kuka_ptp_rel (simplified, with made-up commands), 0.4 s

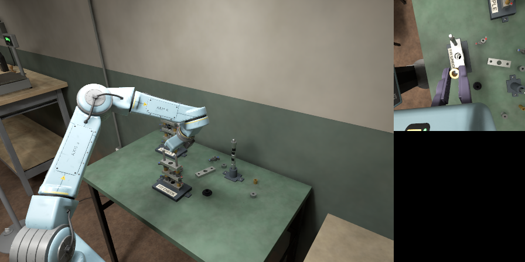R joints -31 49 -62 93 -71 -112 -101, 601 62 220, 1 58 -82, 100 0 2, 15. Torso joints 492. Base. Camera -26 -592 767, 67 58 -47, 63 -77 -5

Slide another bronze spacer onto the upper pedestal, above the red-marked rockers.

PTP_REL {A1 0.19, A2 0.88, A3 0.29, A4 0.46, A5 0.38, A6 0.61, A7 -1.23}
GRIP(0.0)
